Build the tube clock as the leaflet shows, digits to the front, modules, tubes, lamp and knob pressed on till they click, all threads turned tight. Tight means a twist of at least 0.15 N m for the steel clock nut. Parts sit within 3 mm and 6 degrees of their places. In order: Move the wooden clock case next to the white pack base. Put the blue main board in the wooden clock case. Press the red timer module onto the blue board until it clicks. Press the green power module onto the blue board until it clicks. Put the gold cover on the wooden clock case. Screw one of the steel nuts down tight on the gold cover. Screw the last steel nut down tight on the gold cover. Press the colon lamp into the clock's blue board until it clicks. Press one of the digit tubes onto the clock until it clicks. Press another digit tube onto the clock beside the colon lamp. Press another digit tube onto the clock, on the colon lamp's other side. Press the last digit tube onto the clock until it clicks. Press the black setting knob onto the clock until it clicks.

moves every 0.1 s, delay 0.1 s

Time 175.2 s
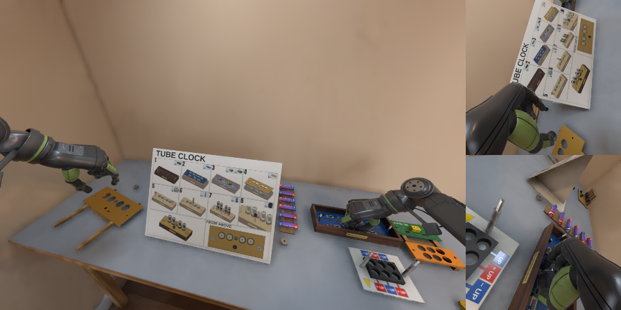C531 R605629342500600506403498524001t517535607i518557608m507545562r490543556l478542551e620579264 L415574334485596522415498447025t515481624i515425625m506457574r490460566l479461559e370556252

Rt500501500i500499500 L498514527500507500500
R500494500t500498500i500502500 L497520538500509500500
R500487499t500495501i499504500 L497523542500510500500
R501479499t500495500i499505500 L497524543500511500500
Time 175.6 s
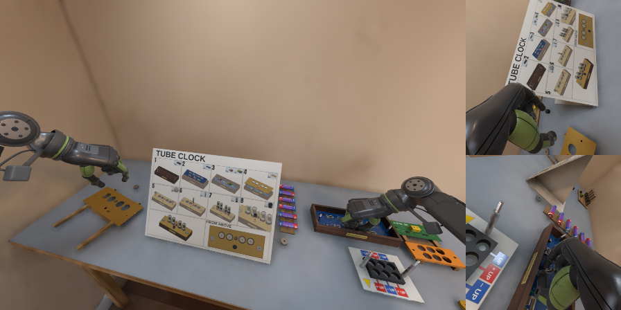C531 R605628342500600506403498524003t517534607i518558608m507545562r490543556l478542551e620578264 L414581347487597522410498456025t515481624i515425625m506457574r490460566l479461559e372556260

R501474499t500500499i500502500m500499504r500499502l500499501 L497523544501511500500
R500472498499503500500t500502499m500498507r500498506l500499503e505486497 L497522543501510500500
R501473497499507500500m500498508r500499505l501497504 L497522540501510500500
R502478496499512501500t500501500m500500506r500499503l501499505 L498517533501508501500
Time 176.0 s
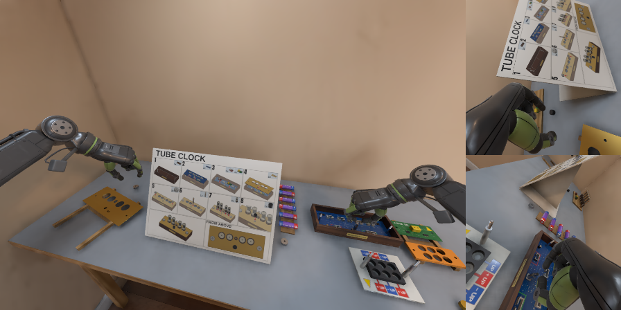C531 R605617342500600506404499527005t517532606i518561608m507543567r490541559l478541553e622574263 L412592366491597524404499471025t515481624i515425625m506457574r490460566l479461559e378559278

R502483496499517501500m500501505r500498504 L499512524501506501500
R502484496499518500500l500500503 L500505512
R502482495499518500500l500499502 L500500502
R502480495499519501500r500500502l500500502
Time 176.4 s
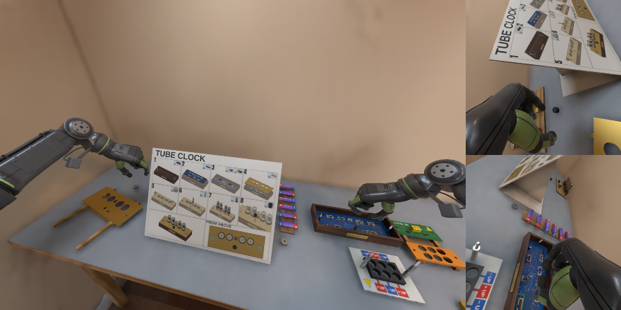C531 R606609340501600504413499550004t517533606i518561608m507544573r490539564l478539558e626571256 L411597375493597525402498479025t515481624i515425625m506457574r490460566l479461559e384561289

R501480496499518501500m500500501 L500498498500500500500
R501481496499518500500
R502481496499518500500r500501501
R503481496500518501500
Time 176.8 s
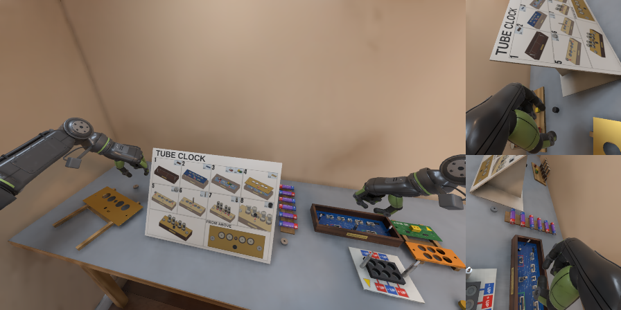C531 R607601339501600502431500572004t517533606i518561608m507544574r490540565l478539559e630567250 L411597375493597525402498479025t515481624i515425625m506457574r490460566l479461559e384561289

R502481496500518501500
R502480496499518500500e504488491
R502482496499517500500 Le500497501
R501485497499514501500
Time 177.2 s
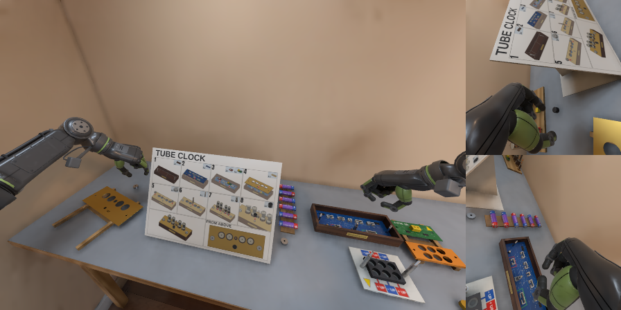C531 R607592338501600501453500588004t517533606i518561608m507544574r490540566l478539559e632563246 L411596375493597525402498479025t515481624i515425625m506457574r490460566l479461559e384561289

R501489498499510501500
R501495498500505500500
hold
R500499499500500500500
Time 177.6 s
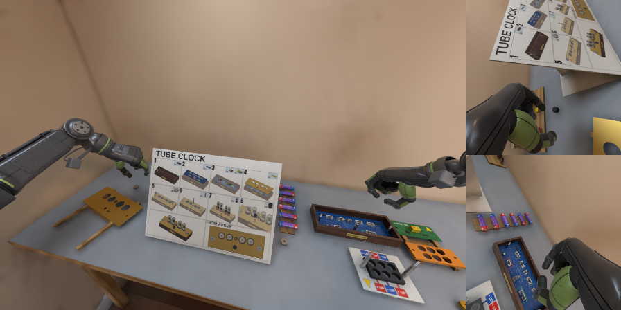C531 R608589337500600500464500593004t517533606i518561608m507544574r490540566l478539559e633561244 L411597375493597525402498479025t515481624i515425625m506457574r490460566l479461559e384560289

R500499499
hold
B499506494
B497516484
B495528473
B493539464
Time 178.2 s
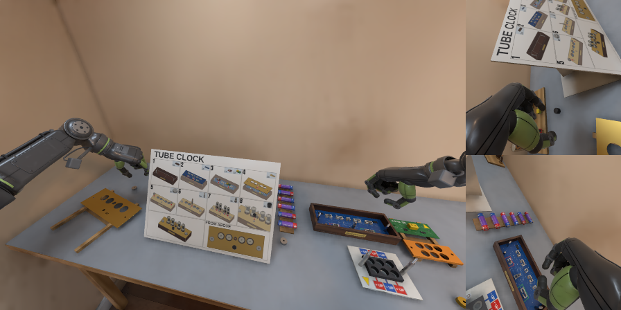C531 R607590337500600500464500593004t517533606i518561608m507544574r490540566l478539559e631561244 L411596375492597525402498479025t515481624i515425625m506457574r490460566l479461559e382560289

B491548456
B491554450
B491558446
L501499501 B491559444
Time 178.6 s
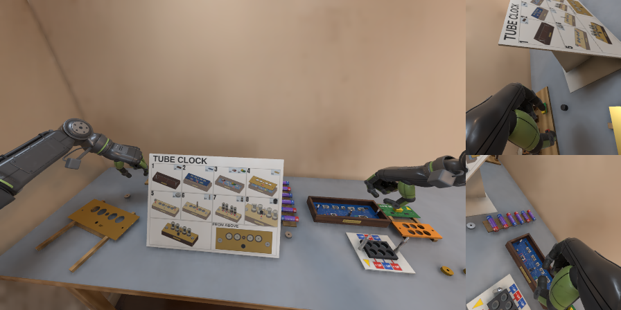C531 R607589337500600500464500593004t517533606i518561608m507544574r490540566l478539559e632561245 L411597375493597525402498479025t515481624i515425625m506457574r490460566l479461559e384560289

B491559444
B491556446
B492551452
B493544459
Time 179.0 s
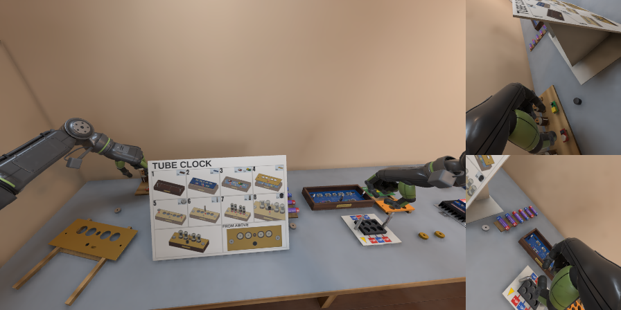C531 R608589337500600500464500593004t517533606i518561608m507544574r490540566l478539559e633561244 L412597376493597525402498479025t515481624i515425625m506457574r490460566l479461559e385560289

B494535467
B495524477
B497512488
hold
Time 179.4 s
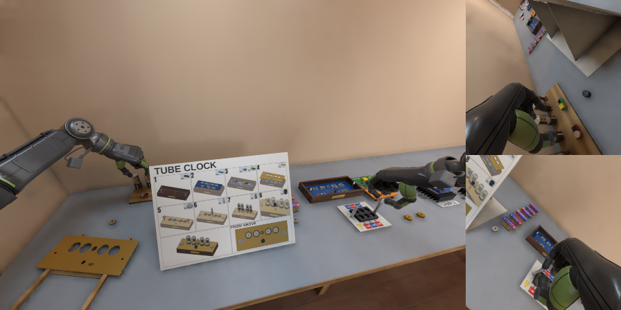C531 R609589337500600500464500593004t517533606i518561608m507544574r490540566l478539559e634561244 L412597376493597525402498479025t515481624i515425625m506457574r490460566l479461559e386560289

hold
hold
hold
hold
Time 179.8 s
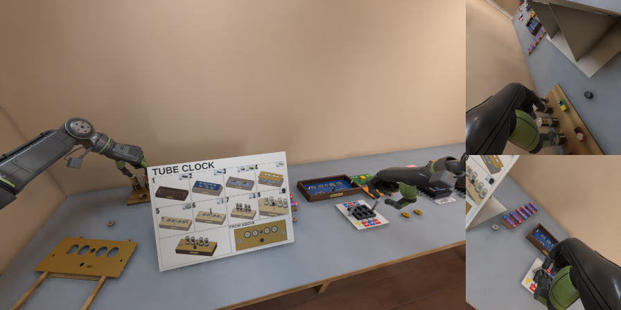C531 R608590337500600500464500593004t517533606i518561608m507544574r490540566l478539559e632561244 L411596376493597525402498479025t515481624i515425625m506457574r490460566l479461559e384560289

hold
hold
hold
L497512498
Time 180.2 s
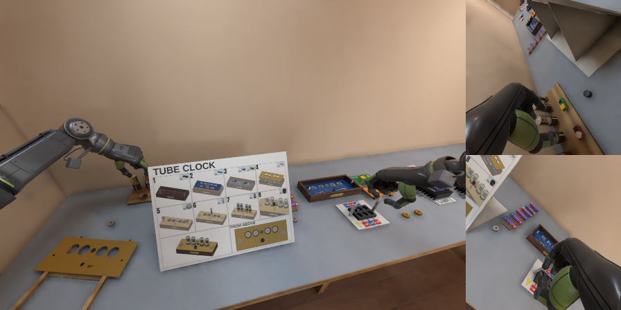C531 R608589337500600500464500593004t517533606i518561608m507544574r490540566l478539559e633561244 L411597376493597525402498479025t515481624i515425625m506457574r490460566l479461559e384560289

L493526497500499500500
L491529497
L492523497501499500500
L496513498
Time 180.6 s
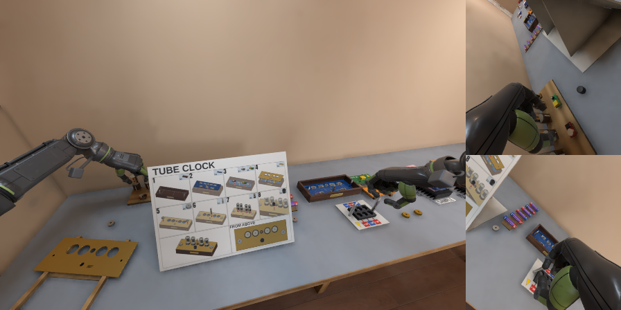C531 R608589337500600500464500593004t517533606i518561608m507544574r490540566l478539559e632561244 L409606375493597525402498478025t515481624i515425625m506457574r490460566l479461559e383563287

hold
hold
L500498499
L500501499
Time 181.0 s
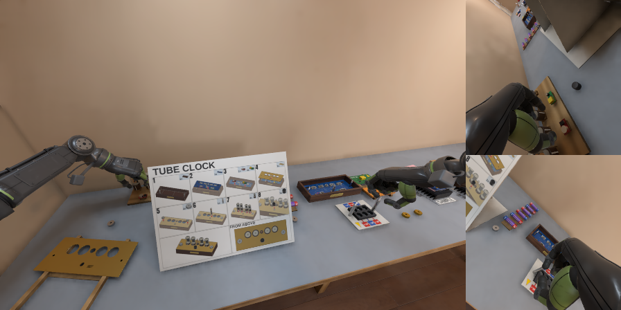C531 R608589337500600500464500593004t517533606i518561608m507544574r490540566l478539559e632561244 L408609375492596525403498477025t515481624i515425625m506457574r490460566l479461559e383564287

L498514502
L497528506500500501500
L497530507
L497525505
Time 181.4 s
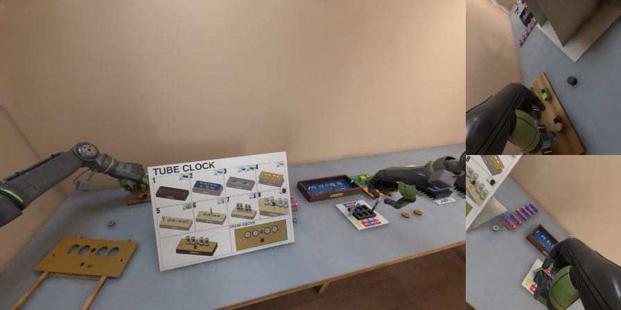C531 R608589337500600500464500593004t517533606i518561608m507544574r490540566l478539559e633561244 L407618377492596525403497478025t515481624i515425625m506457574r490460566l479461559e384566288

L498519504
L499514502
L500507501
hold
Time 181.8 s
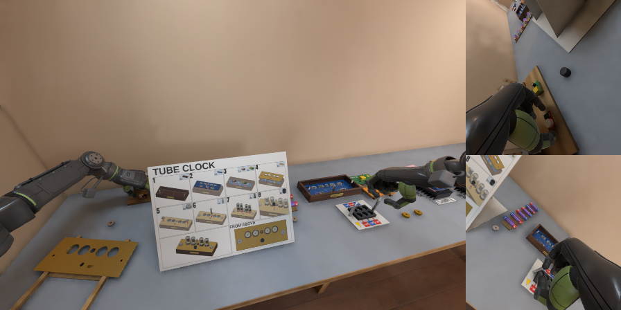C531 R608589337500600500464500593004t517533606i518561608m507544574r490540566l478539559e633561244 L406626378492596525403497478025t515481624i515425625m506457574r490460566l479461559e386570290

R500499499
Lt500494500i500504500
hold
Lt500494500i500504500
Lt500495500i500504500
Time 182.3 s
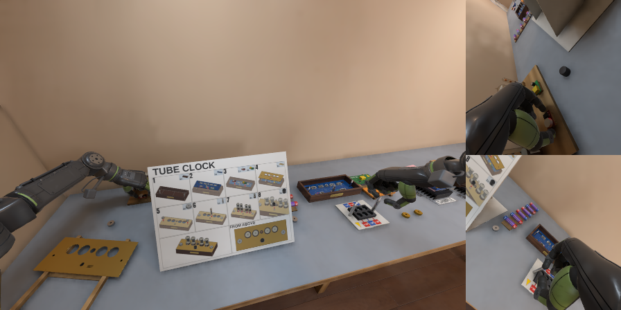C531 R608589337500600500464500593004t517533606i518561608m507544574r490540566l478539559e632561244 L406626378492596525403497478019t515476624i515428625m506457574r490460566l479461559e386570291

Lt500496500i500504500
Lt500496500i500504500
Lt500496500i500504500
Lt500497499i500502499
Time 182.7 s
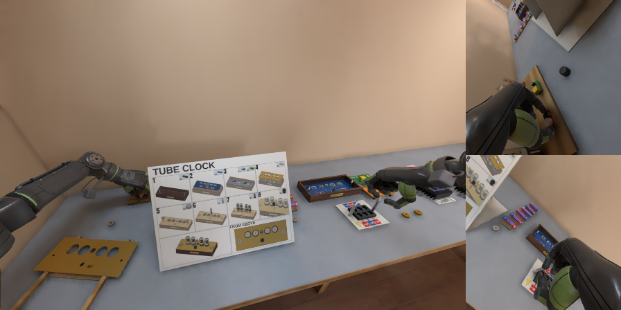C531 R608589337500600500464500593004t517533606i518561608m507544574r490540566l478539559e632561244 L406626378492596525403497477014t515473625i515431625m506457574r490460566l479461559e386570291

Lt500493498i500507498m500500498r500500498l500500498
Lt501490497i501509498m500500497r500500497
Lt501494498i501506499m500500497l501500497
Lt500493499i501507499m500500497r500500497
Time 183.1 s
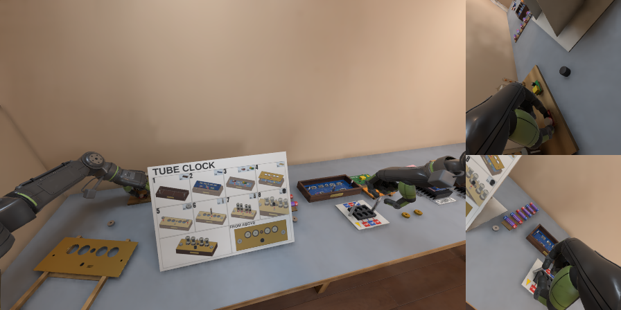C531 R608589337500600500464500593004t517533606i518561608m507544574r490540566l478539559e632561244 L406626378492596525403497477011t515471624i515433625m506457572r490460564l479461558e386570291

Lt500492498i501509498m500500497r500500497l501499497
Lt500491498i501510498m500500497
Lt501489497i501511497m500500497r500500497l500500498
Lm500500497r500500497l500500498
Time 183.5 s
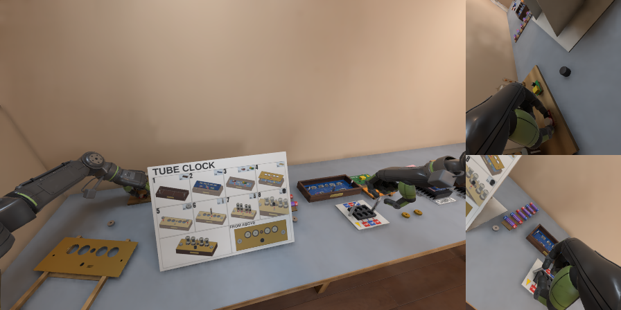C531 R608589337500600500464500593004t517533606i518561608m507544574r490540566l478539559e632561244 L406626379492596525403497477011t515471624i515433625m506457568r490460561l479460555e386570291

Lt501488497m500500497l500500498
Li502511497m500500497r500499497l500499498
Li502512497
L499500499t501487497m500499498l500499499
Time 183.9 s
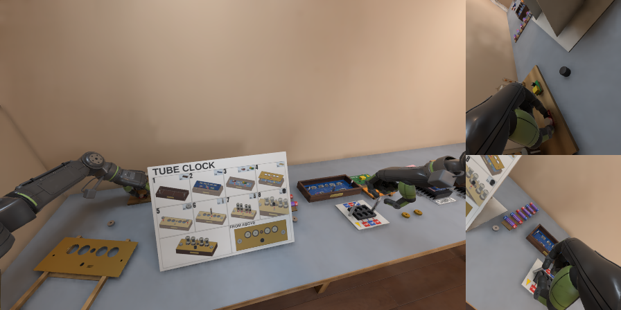C531 R608589337500600500464500593004t517533606i518561608m507544574r490540566l478539559e632561244 L406626378492596525403497478011t515470624i515434625m506456565r490460558l479460552e386570291

hold
Lt501487496r499499499l500499499
Lt501486496i502513497m500499499
L500495499r500499499
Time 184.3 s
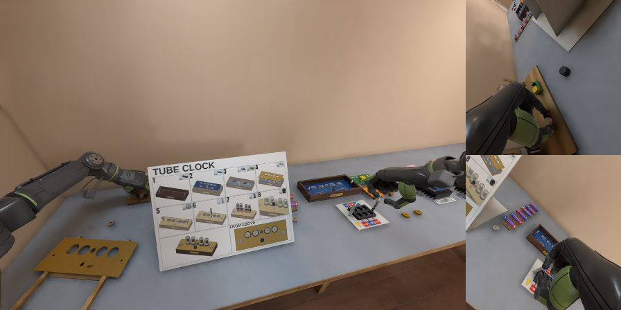C531 R608589337500600500464500593004t517533606i518561608m507544574r490540566l478539559e632561244 L406626379492596525403497478011t515470624i515433625m506456563r490459557l478459551e386570291

L500488499t501487496r500498499
L502477497e496489497
L504468493t501489497i502512497
L513463493
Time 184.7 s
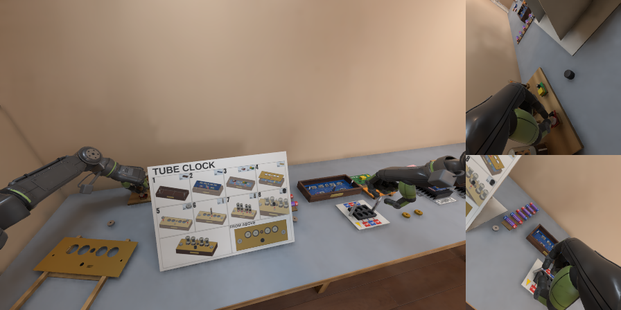C531 R608589337500600500464500593004t517533606i518561608m507544574r490540566l478539559e633561244 L406619378491596525403497477000t516459621i517445622m506455562r490457556l478458551e385567290

L525463498t499510504i498492503m500501503r500501502l500501502
L522477501t499506503i499496503m500502512r500503510l501502509
L509492501t499503503
Lt500497501i500503501
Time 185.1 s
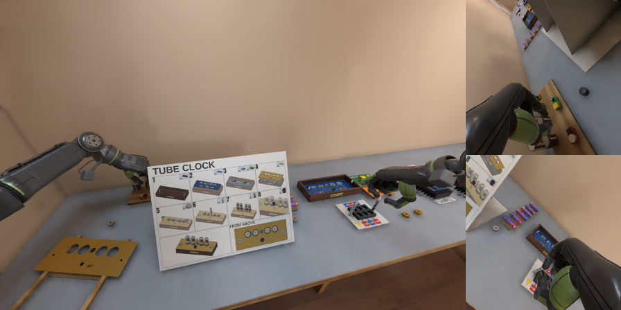C531 R608589337500600500464500593004t517533606i518561608m507544574r490540566l478539559e632561244 L413608377491596525403497477001t515464624i516440625m507457569r490459561l479460556e384563290

Lt500495500i500505500l500500502
Lt500498500i500502500r500500501
L495500496t500516500i499486500
L489501493t500521500i499481500
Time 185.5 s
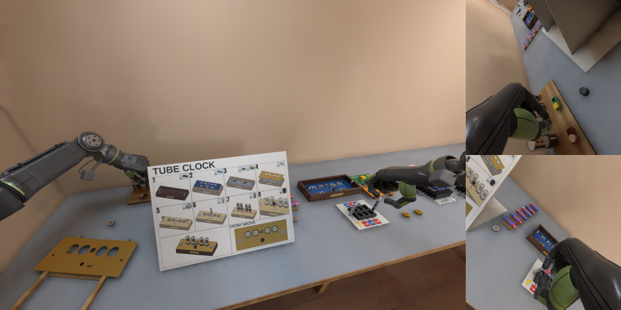C531 R608589337500600500464500593004t517533606i518561608m507544574r490540566l478539559e633561244 L413608377492596525403497477000t515460624i516444626m506457574r490460566l479461560e385563289

L486502492
L486502492
L490501495
hold
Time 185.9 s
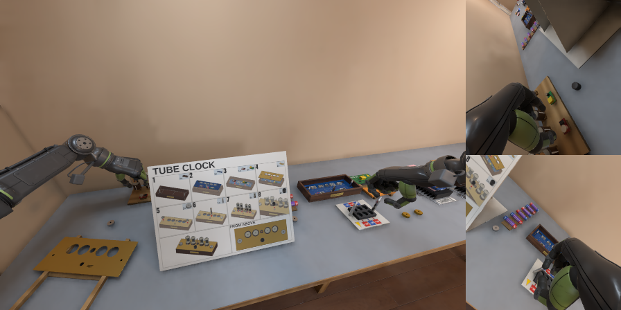C531 R608589337500600500464500593004t517533606i518561608m507544574r490540566l478539559e633561244 L407609374492596525403497477024t515480624i515426626m506457574r490460566l479461560e383563286

L500499499
hold
hold
L500510501
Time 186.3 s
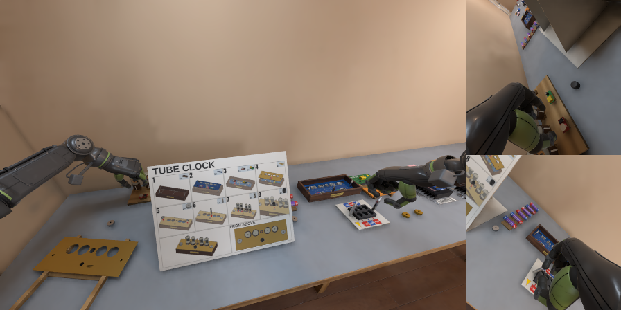C531 R608589337500600500464500593004t517533606i518561608m507544574r490540566l478539559e632561244 L407609374492596525403497477025t515481624i515425626m506457574r490460566l479461560e382563286

L500525505
L500532507
L499529507
L499522505
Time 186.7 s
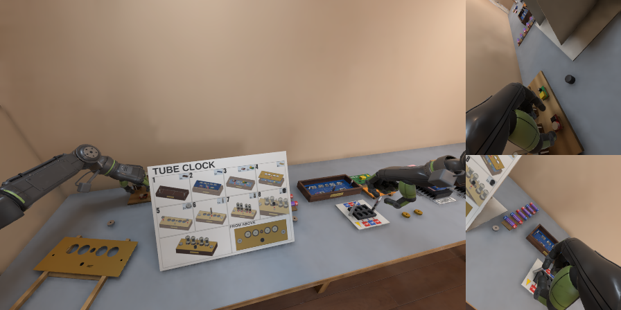C531 R608589337500600500464500593004t517533606i518561608m507544574r490540566l478539559e632561244 L407620377492596525403497477025t515481624i515425626m506457574r490460566l479461560e384566288

L500515503
L500508502
L500503500
hold
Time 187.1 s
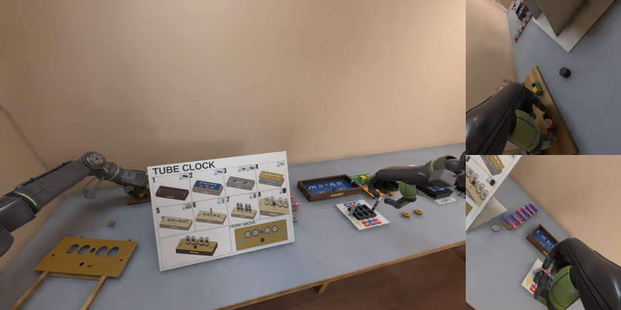C531 R608589337500600500464500593004t517533606i518561608m507544574r490540566l478539559e632561244 L406626378492596525403497477025t515481624i515425626m506457574r490460566l479461560e386569291

L500498499500500499500t500497500i500504500
Lt500494500i500507500
hold
Lt500495500i500507499
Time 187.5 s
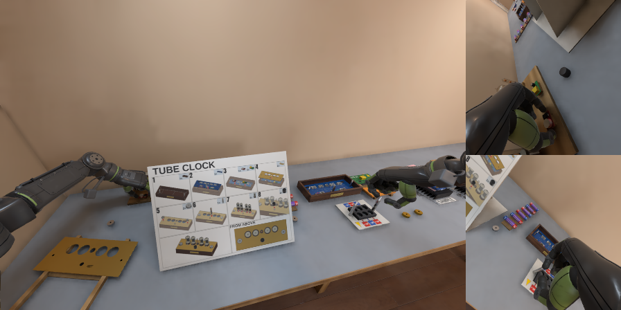C531 R608589337500600500464500593004t517533606i518561608m507544574r490540566l478539559e632561244 L406626378492596525403498478020t515478624i515430626m506457574r490460566l479461560e386570291

Lt500496500i500507499
Lt500499500i500504500
Lt500496499i500505499m500500499r500500499l500500499
Lt501493498i501507498m500500497r500500498l500500498
Lt501491498i501509498r500500497l501500497
